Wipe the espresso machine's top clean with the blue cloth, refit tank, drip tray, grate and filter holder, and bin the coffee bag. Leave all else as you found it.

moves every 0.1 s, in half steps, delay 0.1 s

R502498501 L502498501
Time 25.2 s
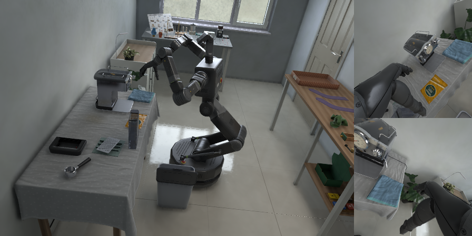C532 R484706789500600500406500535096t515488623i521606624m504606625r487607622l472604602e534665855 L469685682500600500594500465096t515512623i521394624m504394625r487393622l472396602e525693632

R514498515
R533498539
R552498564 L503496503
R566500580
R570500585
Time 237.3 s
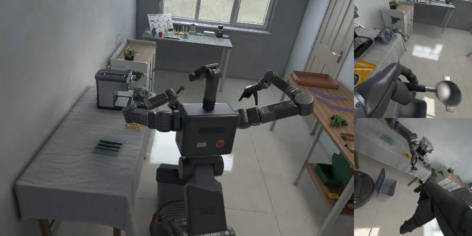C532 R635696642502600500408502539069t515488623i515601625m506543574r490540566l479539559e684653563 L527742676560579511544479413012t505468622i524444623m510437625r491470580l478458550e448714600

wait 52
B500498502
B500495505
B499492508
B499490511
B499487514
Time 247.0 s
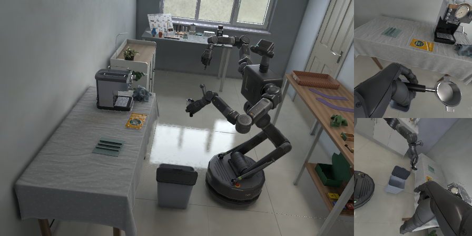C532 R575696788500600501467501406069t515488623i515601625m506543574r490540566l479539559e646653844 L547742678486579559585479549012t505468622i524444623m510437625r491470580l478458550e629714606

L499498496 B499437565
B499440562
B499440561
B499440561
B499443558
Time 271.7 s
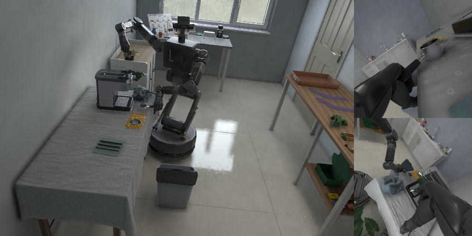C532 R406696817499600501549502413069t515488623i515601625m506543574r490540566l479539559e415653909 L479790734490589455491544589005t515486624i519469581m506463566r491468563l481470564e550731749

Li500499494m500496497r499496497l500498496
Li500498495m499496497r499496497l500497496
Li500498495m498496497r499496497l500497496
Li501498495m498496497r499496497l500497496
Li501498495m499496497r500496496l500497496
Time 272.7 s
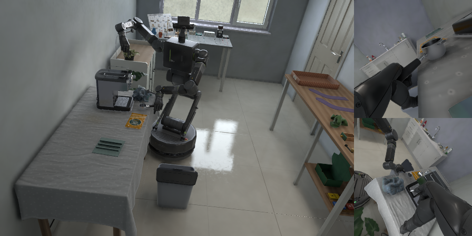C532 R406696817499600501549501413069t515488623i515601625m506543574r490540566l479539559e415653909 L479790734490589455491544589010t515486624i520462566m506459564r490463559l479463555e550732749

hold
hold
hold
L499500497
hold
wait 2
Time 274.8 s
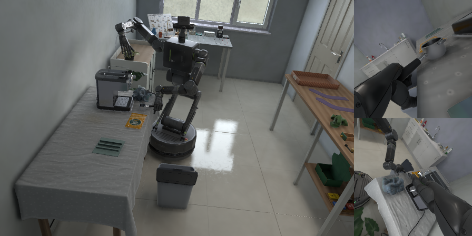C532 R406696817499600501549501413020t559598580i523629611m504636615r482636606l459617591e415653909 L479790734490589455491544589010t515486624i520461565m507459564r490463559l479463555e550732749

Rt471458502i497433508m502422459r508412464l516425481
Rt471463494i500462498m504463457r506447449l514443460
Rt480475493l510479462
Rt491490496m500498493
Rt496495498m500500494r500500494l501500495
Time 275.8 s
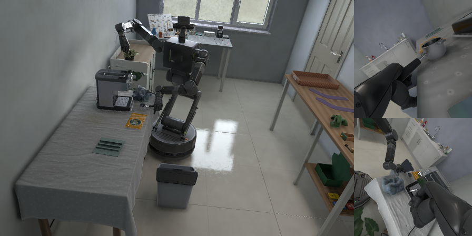C532 R406696817499600501549501413000t521544580i518549625m506544574r490540566l478539560e411661909 L479790734490589455491544589010t515486624i520461565m507459564r490462559l479463555e550731749

R496498494497504501500e484542499 L503488499
R486498487492512499500e494524504 L504468499
R474496478484520499500e505508510 L504454499
R467496472479526499500 L503446499i500496498m498501501r499500500
R464496471477528499500 L504446499m496501501
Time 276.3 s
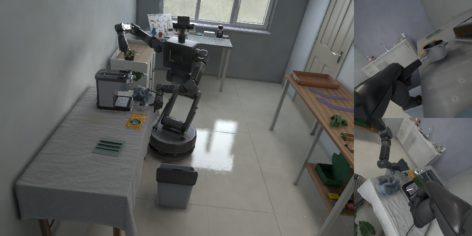C532 R401696814500600493539493408000t521544580i518547624m506544574r490540566l478539560e410666910 L479784734490589456491544590010t515486624i520461565m507459564r490462559l479462555e550728746

R464496471477530499500 L504446499i500496498e499474485
R464498471477530500500 L503446499i501496497m497500499e499472485
R465498471477530500500 L501446498499502502500m500499499r501499498e501474485
R465498471475530498500 L495448496499506502500i502497496m503499498r501498497e503474484
R465498471475530498500 L487450489499512502500e504470482
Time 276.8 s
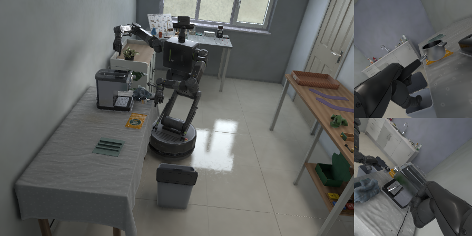C532 R391696805496596472513473405000t521544580i518547624m506544574r490540566l478539560e413666913 L479770734490589456493544590011t515486624i521458565m503460565r490463560l479462555e551721742

R465498471477528500500 L476462483499520502500e508468482
R464498469477528500500 L465472478501528503500e512468483
R464498462475528500500 L458480475501534503500e517468482
R465500454473526499500 L456484474501534504500e516470484
R468502440471520498500 L458484473501534504500
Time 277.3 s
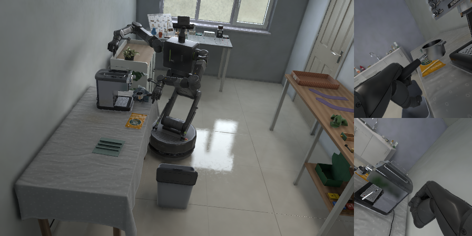C532 R380696795488588453488452413000t521544580i518547624m506544574r490540566l478539560e412662911 L470762729479589460513543589011t515486624i522459565m505460564r491462559l479462555e554713738

R473502425473512499500 L462484474501532504500
R477504414472504501500 L465486479501528503500
R485508402472494501500 L472486482501524503500
R491508404476488502500 L481490487501518504500
R497504423482486504500 L490492492
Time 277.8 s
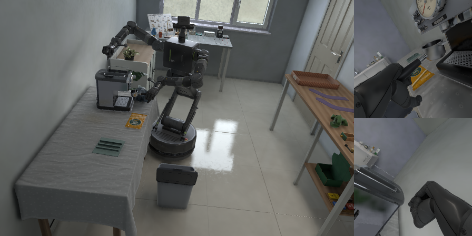C532 R374697772488574434484433428000t521544580i518547624m506544574r490540566l478539560e399669894 L461759723469589467535543583011t515486624i522459565m506460564r491462559l479462555e558708735

R496502444486488504500 L498494499501502503500
R497500453487490502500
R499502449487490502500
R501508430486484504500
R503516418484482505500
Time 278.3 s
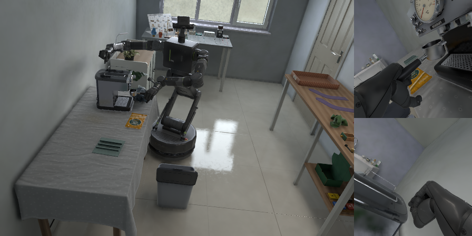C532 R373698758493566425492425435000t521544580i518547624m506544574r490540566l478539560e395703883 L459759723467589468536543583011t515486624i522459565m506460564r491462559l479462555e558708735

R506530441488488504500
R505538474493494502500
R503532499 L503494503
R503522503
R501512503
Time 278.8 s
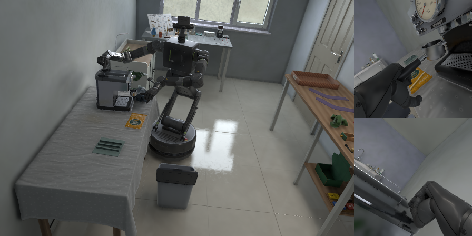C532 R373707745500559419500419441000t521544580i518547624m506544574r490540566l478539560e400724865 L459759722467589468536543583011t515486624i522459565m506460564r491462559l479462555e558708735

hold
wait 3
Rt500499501
hold
L503496503
hold
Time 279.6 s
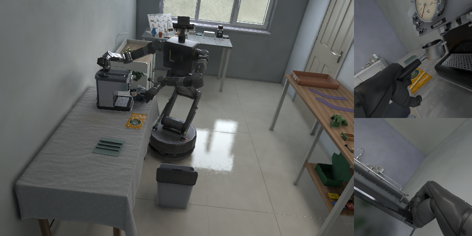C532 R373708745499559419499419441000t521545580i518547624m506544574r490540566l478539560e400724865 L459759722467589468536543583011t515486624i522459565m506460564r491462559l479462555e558708735

hold
Rt499498501
R504504499
R504510499
R502516501
R502520501
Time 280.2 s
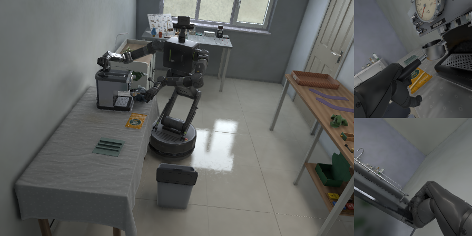C532 R373708745499559419500419441000t521545580i518547624m506544574r490540566l478539560e400724865 L460759723467589468536543583011t515486624i522459565m506460564r491462559l479462555e558708735

R503522499
Rt500496502
hold
Rt500495503
L500496500
R503522497 L490496503500504500500e492492499
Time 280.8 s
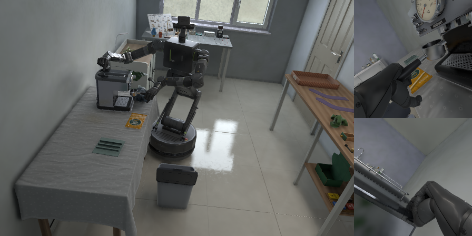C532 R373708746499559419499419441000t521546579i517549625m506544574r490540566l478539560e400724866 L460759723467589468536543583011t515486624i522459565m506460564r491462559l479462555e558708735

R503526497t499494503i499499499 L475494506500508500500e480490502
R503528497 L465494509502508501500e475492504
R503530497t499493504 L464492511502508501500
R502532494 L468492508
R502532494 L472492503500502500500
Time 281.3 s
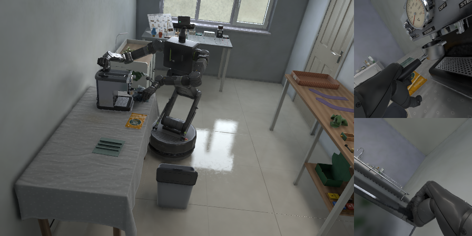C532 R373708746499559419499419441000t521547579i517549625m506544574r490540566l478539560e400725866 L452758725466589470541543580011t515486624i522459564m506460564r491462559l479462555e552706736

Rt500492504 L475492500
L475490500
R502534494t500491505 L477492500
L479496499
Rt499490505 L482498498
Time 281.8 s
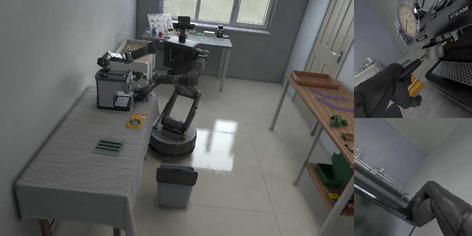C532 R373708746499559419499419441000t521546579i517549625m506544574r490540566l478539560e400724866 L446756725466589470541543580011t515486624i522459565m506460564r491462559l479462555e547706738

L484498499
L488498498502500501500
Rt499489505 L493496496504496501500i499499499m500499500r499500499
Rt499489506 L495496496504492499500i498498498
Rt499488506 L496498501503490497500i497497497r498500499e484494505
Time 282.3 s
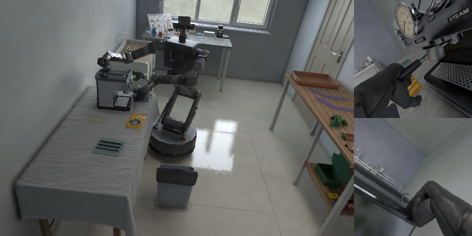C532 R373708746499559419500419441000t521546579i517548625m506544574r490540566l478539560e400724866 L445756725466589471539542582011t515486624i520459565m505460564r490463559l479463555e545707739

L498498506503488499500m500499499r499499498
L499498510503486499500m500499498r499498497
Rt499487506 L501498511503484499500i502497496r500498497
L501498511500486500500
L501500511500486500500
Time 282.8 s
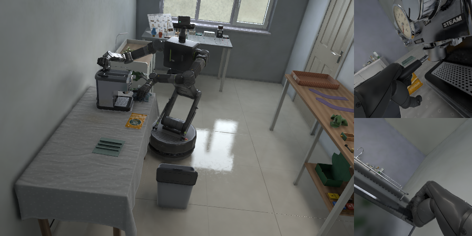C532 R373708746499559419499419441000t521546579i517548624m506544574r490540566l478539560e400724866 L445756727470590468530541586011t515486624i520459565m505460564r490462559l479462554e540708741

L501500509502486501500
L499498508502488501500
Ri500501500 L500498506500490500500
Ri499501500 L501498504500494500500
Ri499502500
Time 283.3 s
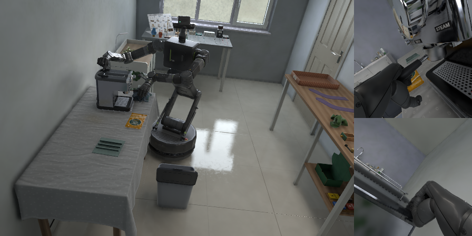C532 R373708746499559419499419441000t521546579i517548624m506544574r490540566l478539560e400724866 L445756730474590465521541589011t515486624i520459565m505460564r490462559l479462554e537709743

L496500499502498501500
Ri499502500 L493500502
Ri499503500 L491500501500498500500
Rt499487507 L491498501500496500500e488494504
Ri499504501 L490498503
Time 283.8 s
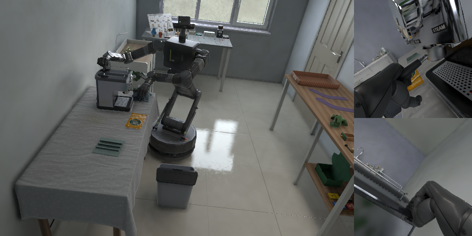C532 R373708746499559419499419441000t521545579i517548625m506544574r490540566l478539560e400724866 L445756730474590465519540589011t515486624i520459565m505460564r490462559l479462554e535709744

L489498502
L487498502
Ri499503500 L489496502501498498500
Ri500501500 L489496502
Ri500500501
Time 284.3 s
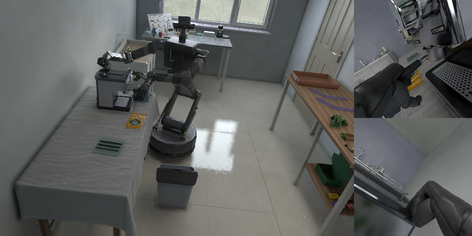C532 R373708746499559419500419441000t521545580i517549625m506544574r490540566l478539560e400724866 L444757730473590465518541590011t515486624i520459564m505460564r490462559l479462554e535709744

hold
Ri500499500 L496496501
Ri500498500 L504496499
Ri500502501 L513498498
Ri500499500 L520500498
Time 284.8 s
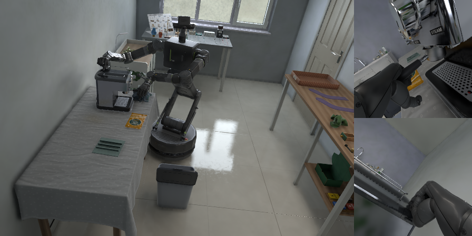C532 R372708746499559419499419441000t521545579i517549625m506544574r490540566l478539560e400724866 L445756731474590465519540590011t515486624i520459565m505460564r490462559l479462554e535709744

L525500496500500500500
L525500494501504503500
Rt497488507 L523502489501512503500
L520506486501520503500e546488476
L522506480501528503500
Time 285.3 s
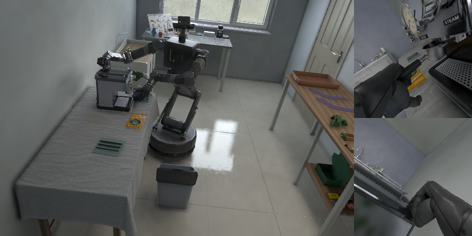C532 R372708746499559419499419441000t521546579i517549625m506544574r490540566l478539560e400724866 L451757729471590467526540588011t515486624i520459565m505460564r490462559l479462554e544708740

Ri500498500 L522506478501532503500
L522508478501532503500
L522508480503532503500
L519506481503528503500
L513504486501520503500
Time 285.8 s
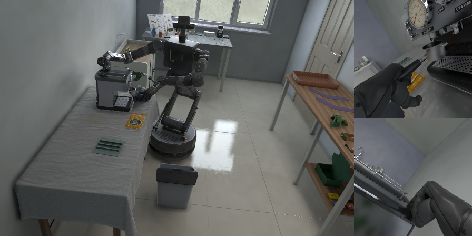C532 R373708746499559419499419441000t520545579i517548625m506544574r490540566l478539560e400724866 L457759725462590477548540578011t515486624i520459565m505460564r490462559l479462554e561706734

L507502492502512501500
L502500494502506501500
Le501492496
Rt500487508 L499500497
hold
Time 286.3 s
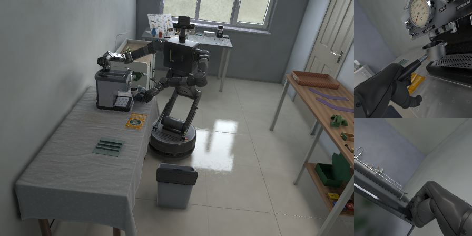C532 R372708746499559419499419441000t520546579i517548625m506544574r490540566l478539560e400725866 L458759724460590480553540575011t515486624i520459565m505460564r490462559l479462554e564704733

hold
hold
R511536491
Rt503487507
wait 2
Rt504487507 L499500496
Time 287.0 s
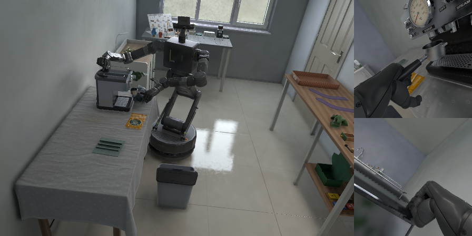C532 R372708746499559419500419441000t519546580i517548624m506544574r490540566l478539560e400725866 L458759724461590480553540575011t515486624i520459565m505460564r490462559l479462554e564704733

hold
L501500498
hold
Rt504487507
L497498497
L483496494501500503500
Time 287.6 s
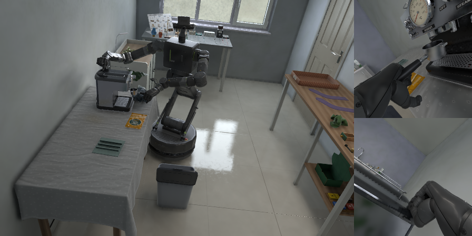C532 R372708746499559419500419441000t519546580i517548624m506544574r490540566l478539560e400725865 L457760724461590480553540575011t515486624i520459565m505460564r490462559l479462554e563704733

L470494494503502503500
L464494494503502503500
L466492495502500505500
L472492497
L475492500
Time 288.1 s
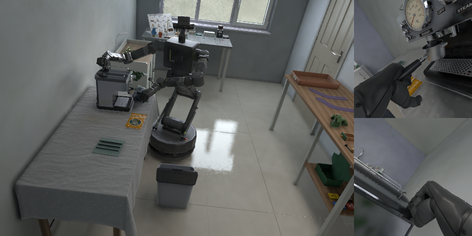C532 R372708746499559419499419441000t520545580i517548624m506544574r490540566l478539560e400725866 L449759722458589482552540575011t515486624i520459565m505460564r490462559l479462554e557705735

L477492500e475492504
L479492499
L482494498
L483498500
L485498499
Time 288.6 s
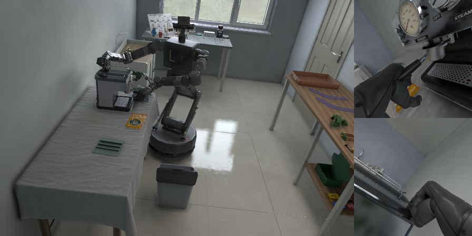C532 R372708746499559419500419441000t520545580i517548624m506544574r490540566l478539560e400725866 L443757723458589481552540575011t515486624i520459565m505460564r490462559l479462554e551704736

L485498499
L488496498502498501500
Rt504488507 L492496497504496499500
L496496499505492498500
L499496504503488497500
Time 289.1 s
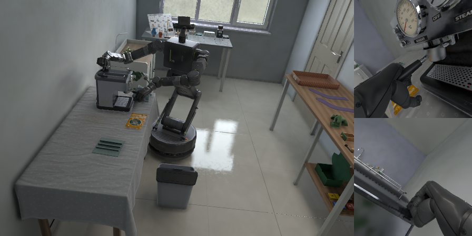C532 R372708746499559419500419441000t520545580i517548624m506544574r490540566l478539560e400725865 L442758722458589482550540577011t515486624i520459565m505460564r490462559l479462554e550705736

L499496508503486499500
L499496510503484499500
L499496510501484498500
Ri500500499 L501496511501484498500e478496507
L501496511502484501500
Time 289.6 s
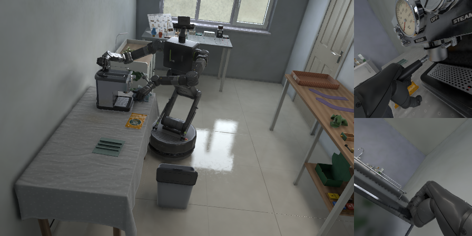C532 R372708746499559419500419441000t520545580i517548624m506544574r490540566l478539560e400725865 L442758725461589478541539583011t515486624i520460565m505460564r490462559l479462554e546706738

Rt503488507 L501496509502486501500
Ri500502500 L502496505501488498500
L501496503501490498500
Ri500503500
Ri499503501
